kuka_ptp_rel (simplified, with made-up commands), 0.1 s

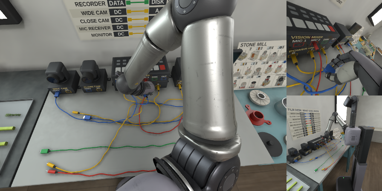R joints 145 19 11 128 95 59 -9, 399 -249 118, 17 -1 -99, -10 -99 0, 16, tips 12 24 104, 20 52 105, 5 53 105, -8 36 47. Torso joints 825. Base. Head -34 56. Camera 110 -41 626, 46 -31 -83, -56 -83 0

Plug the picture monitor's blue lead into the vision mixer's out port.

PTP_REL {A1 0.47, A2 2.22, A3 -3.54, A4 -0.98, A5 0.88, A6 0.15, A7 0.49}
GRIP(0.9)
